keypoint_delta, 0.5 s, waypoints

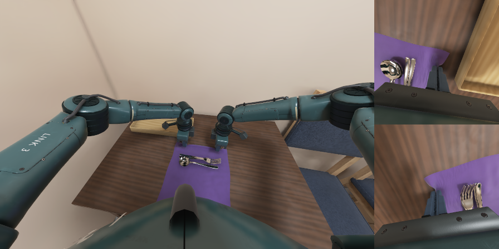R 151 511 367, 0 100 0, -19 0 -98, 2. L -12 511 395, 0 100 -1, 18 1 98, 2. Base. Camera 1328, 0 69 73, 100 0 0

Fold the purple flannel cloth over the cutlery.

R488458435509491549508501541 L488457439508492545506501537 B500500500
